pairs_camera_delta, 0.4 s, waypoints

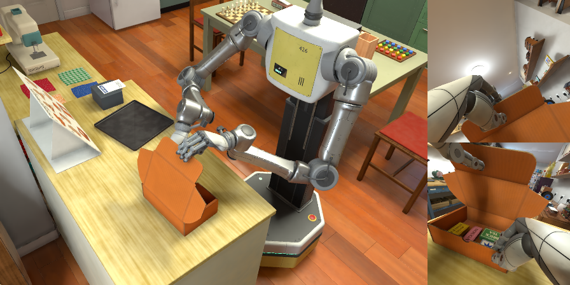R -124 105 1417, 19 91 37, -72 39 -57, 0, tips 17 43 134, 26 57 136, 7 57 135, -12 47 60. L -99 42 1219, -80 60 -7, 30 48 82, 11, tips 16 -38 134, 25 -68 135, 6 -62 135, -12 -61 132. Camera 1096, 4 -74 -67

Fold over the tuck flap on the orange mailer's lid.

R: position x=+1 y=+0 z=+0 rotation rx=-0.1 ry=-0.2 rz=-0.1 grip=+1 thumb thumb_x=-1 thumb_y=+19 thumb_z=-8 index index_x=-5 index_y=-14 index_z=-6 middle middle_x=-1 middle_y=-6 middle_z=-4 ring ring_x=+0 ring_y=+0 ring_z=+0 | L: position x=-11 y=+5 z=-12 rotation rx=+0.2 ry=+0.0 rz=-0.2 grip=-11 thumb thumb_x=+1 thumb_y=-11 thumb_z=-4 index index_x=-1 index_y=+7 index_z=-2 middle middle_x=+0 middle_y=+6 middle_z=-2 ring ring_x=+0 ring_y=+3 ring_z=+0
